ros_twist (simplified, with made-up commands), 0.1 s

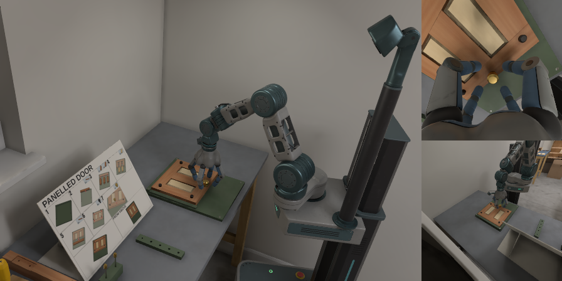R 463 -56 863, 0 0 -100, -95 30 0, 64, tips 0 -42 158, 42 0 156, 0 41 156, -42 0 158. Base. Camera 418 1279 1850, 3 -86 -51, -99 -9 10

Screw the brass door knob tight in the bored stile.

twist: {linear: {x: -0.034, y: 0.014, z: 0.159}, angular: {x: -0.02, y: -0.31, z: 0.00}}
gripper: {position: 0.081}
thumb: {thumb_x: 0.000, thumb_y: 0.000, thumb_z: 0.000}
index: {index_x: 0.000, index_y: 0.000, index_z: 0.000}
middle: {middle_x: 0.000, middle_y: -0.020, middle_z: 0.010}
ring: {ring_x: 0.000, ring_y: 0.000, ring_z: 0.000}
cmd_vel: {linear: {x: 0.000, y: 0.000}, angular: {z: 0.00}}
